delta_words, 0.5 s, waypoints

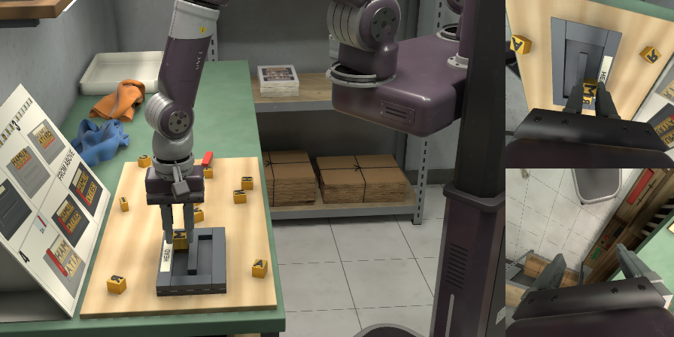R 232 475 1579, 0 100 0, -73 0 -69, 94. L -141 600 970, 0 100 1, -100 0 -5, 25. Base. Camera 675, -1 44 90, 100 2 0

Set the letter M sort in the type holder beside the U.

R right 0 tipaway 0 L down 10 away 1 tipaway 0 close 14 B500500500
